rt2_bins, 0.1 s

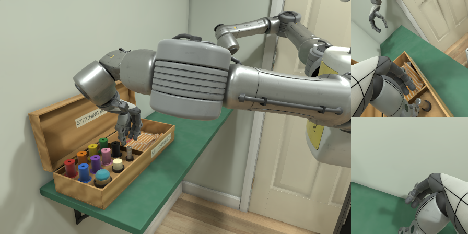R 592 -372 167, 18 8 -98, 92 -36 14, 47, tips 13 19 134, 25 82 136, 7 82 136, -12 83 132. L 652 185 124, 5 -4 -100, 16 99 -3, 27, tips 15 -29 134, 25 -72 135, 7 -72 136, -11 -73 132. Base. Camera 296 808 498, 29 -87 -39, -95 -32 3

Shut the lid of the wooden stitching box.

0 128 128 128 128 128 128 140 128 128 128 128 128 128 128 128 128 128 128 128 128 128 129 129 129 140 189 128 128 128 128 128 128 128 128 128 128 128 128 128 128 128
